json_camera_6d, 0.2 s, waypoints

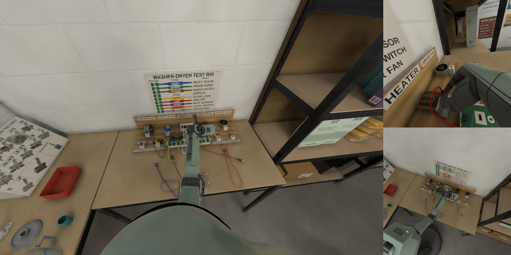R 125 0 1030, -5 0 100, 100 1 5, 6, tips 20 39 148, 21 73 149, 8 54 76, -14 52 67. Base. Head -17 46. Camera 1627, 0 -70 -72
{"arm": {"position": [0.125, 0.000, 1.030], "rotation": [0.006, -1.000, 0.003, 0.999, 0.006, 0.046], "gripper": 0.006, "thumb": [0.020, 0.039, 0.148], "index": [0.021, 0.073, 0.149], "middle": [0.008, 0.054, 0.076], "ring": [-0.014, 0.052, 0.067]}, "base": [0.000, 0.000, 0.000], "head": [-0.296, 0.800]}

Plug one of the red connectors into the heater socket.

{"arm": {"position": [0.128, -0.001, 1.011], "rotation": [0.006, -1.000, 0.007, 0.999, 0.006, 0.046], "gripper": 0.005, "thumb": [0.020, 0.039, 0.148], "index": [0.021, 0.072, 0.149], "middle": [0.008, 0.054, 0.076], "ring": [-0.014, 0.052, 0.068]}, "base": [0.000, 0.000, 0.000], "head": [-0.296, 0.801]}
